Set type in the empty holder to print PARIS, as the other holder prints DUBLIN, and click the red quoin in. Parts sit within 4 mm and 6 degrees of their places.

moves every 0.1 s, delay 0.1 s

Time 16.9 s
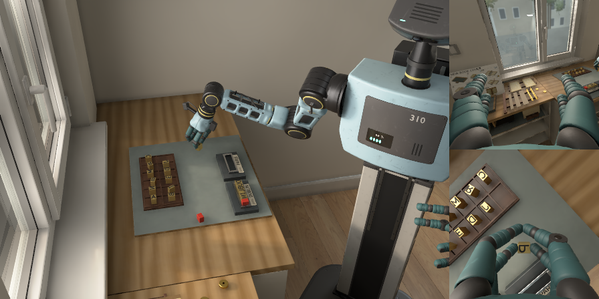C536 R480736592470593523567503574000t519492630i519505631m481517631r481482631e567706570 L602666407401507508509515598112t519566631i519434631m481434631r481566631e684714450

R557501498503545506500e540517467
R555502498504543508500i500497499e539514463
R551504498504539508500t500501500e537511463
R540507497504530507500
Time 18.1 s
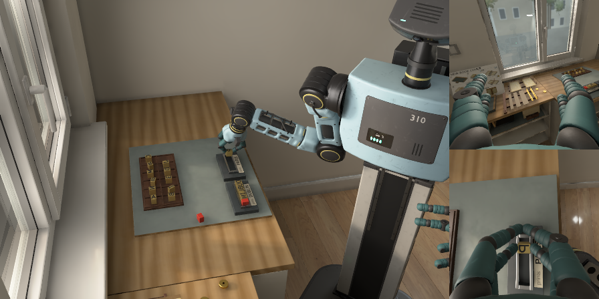C536 R504741591480587544597512521000t519492630i519505630m481517631r481482631e587712550 L602666407401507508509515598112t519566631i519434631m481434631r481566631e684714450

hold
R500500500
hold
hold
hold
Ri500496499
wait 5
R500500501
R500501503499501501500
R500504503
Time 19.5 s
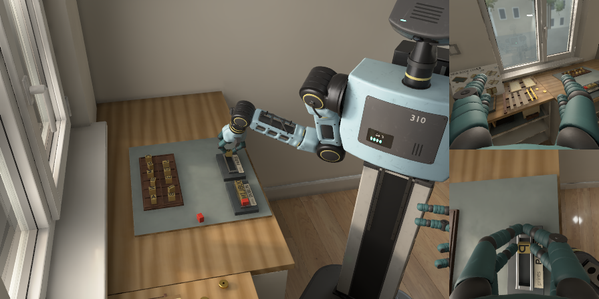C536 R504741591480587544597512521000t519491630i519505631m481517631r481482631e587712550 L602666407401507508509515598112t519566631i519434631m481434631r481566631e684714450

R500506503
R501506502500500500500
hold
R501502501
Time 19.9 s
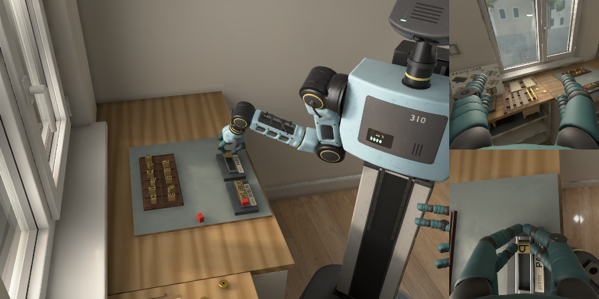C536 R504743592479588544597513520000t519491630i519505631m481517631r481482631e587712550 L602666407401507508509515598112t519566631i519434631m481434631r481566631e684714450

R501501501500500499500
R500502500502500497500
R498503499504500494500
R497503499506501493500
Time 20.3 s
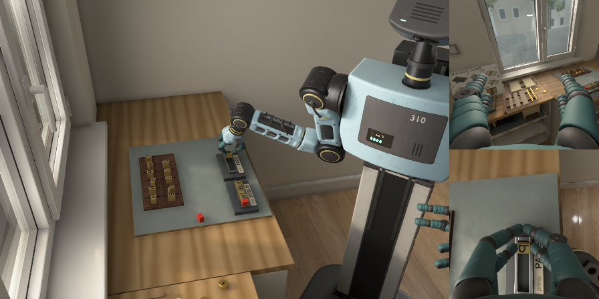C536 R504744592483587546598508521000t519491630i519505631m481517631r481482631e586713550 L602666407401507508509515598112t519566631i519434631m481434631r481566631e684714450

R497503500506501493500
R497502501504501494500
R498502502502500496500
Re494504495
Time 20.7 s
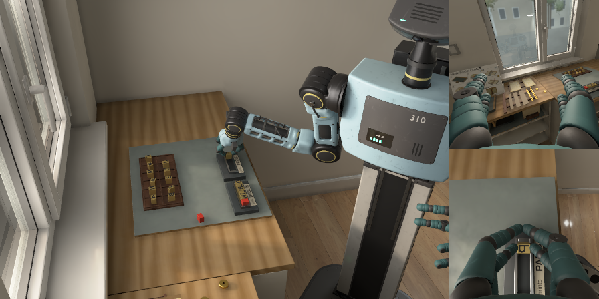C536 R503745593489586550598501520000t519491630i519505631m481517631r481482631e583713551 L602666407401507508509515598112t519566631i519434631m481434631r481566631e684714450

R500501501
R501501500
hold
hold
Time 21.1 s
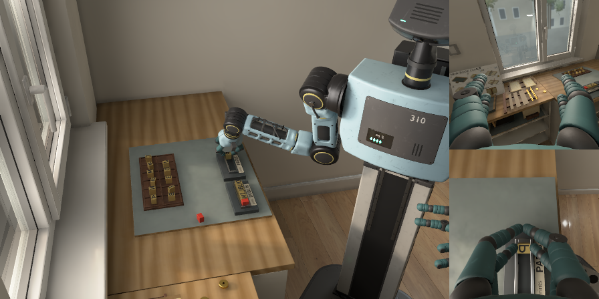C536 R503746593489586550598501520000t519491630i519505631m481517631r481482631e582714550 L602666406401507508509515598112t519566631i519434631m481434631r481566631e684714450

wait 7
Rt500500499i500499499m500496499r500504499
Rt500494501i500507500m500500499r500501500
Rt500488501i500515500m500504500r500497500
Rt500488501i500517501m500504500r500496500
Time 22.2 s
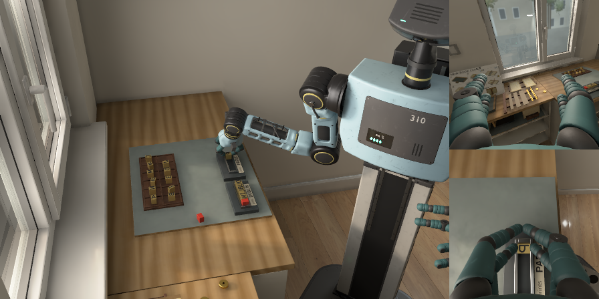C536 R503746593489586550598501520003t519488631i519508631m481518631r481482631e582714550 L602666407401507508509515598112t519566631i519434631m481434631r481566631e684714450

Rm500504500r500496500
Rt500497500i500506500m500502500r500498500
hold
hold
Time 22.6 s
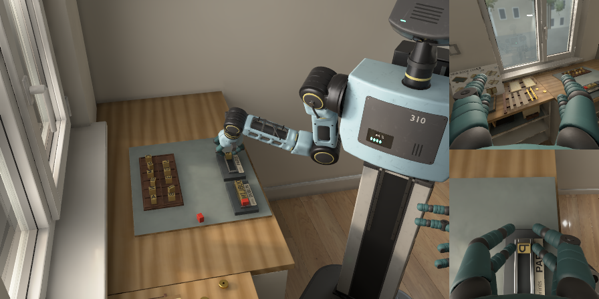C536 R503746593489586550598501520027t519478631i519522631m481522631r481478631e582714550 L602666407401507508509515598112t519566631i519434631m481434631r481566631e684714450

R500497500
R500493500
R499486500
R498480498500499499500
R489478491498493498500
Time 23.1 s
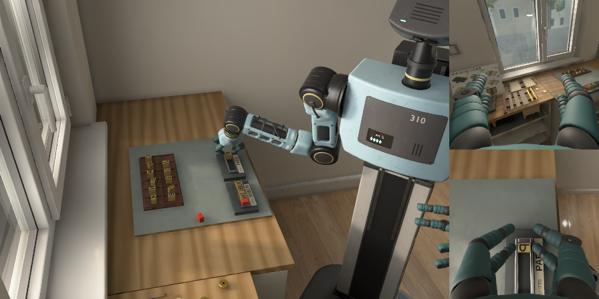C536 R503743593489586550598501520027t519478631i519522631m481522631r481478631e581714550 L602666407401507508509515598112t519566631i519434631m481434631r481566631e684714450

R478479482496486496500
R462485469494476494500
R448492457492468493500e459499513
R439497447492461493500e454497512
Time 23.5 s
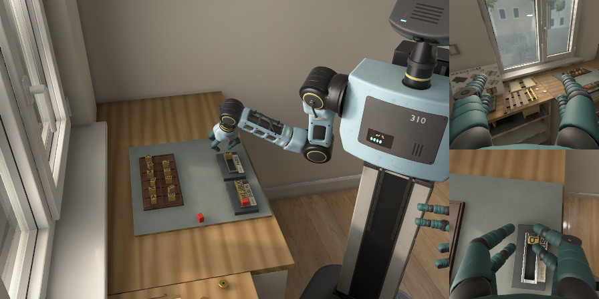C536 R494736585485589544592497538027t519478631i519522631m481522631r481478631e571715554 L602666407401507508509515598112t519566631i519434631m481434631r481566631e684714450

R435499443492457494500e452495511
R435500440493456496500e453493507
R435500440494455499500e453491504
R436500439495455501500e455490501
